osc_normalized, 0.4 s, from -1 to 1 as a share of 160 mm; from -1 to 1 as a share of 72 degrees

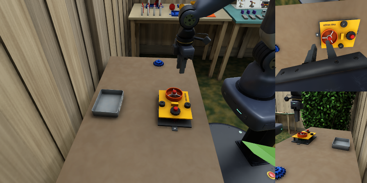R 392 -93 179, -1 -1 -100, 1 100 -1, 30. Base. Camera 671 557 617, -10 -76 -64, -99 14 -2

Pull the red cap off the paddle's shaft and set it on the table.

[0.081, 0.202, -0.041, 0.000, 0.000, 0.000, 0.46, 0.000, 0.000, 0.000]
